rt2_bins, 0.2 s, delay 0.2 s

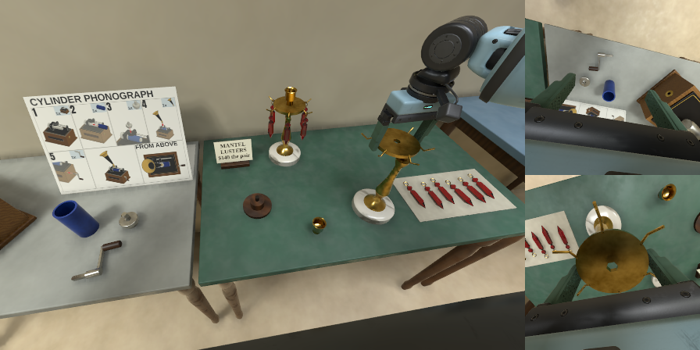R 529 -380 250, 1 0 -100, -3 100 0, 99. L 400 421 328, 0 0 -100, 0 100 0, 110. Base. Camera 176 -12 585, 66 -10 -75, -15 -99 0

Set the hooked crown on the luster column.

0 125 123 120 128 128 128 42 128 128 128 128 128 128 0 128 128 128
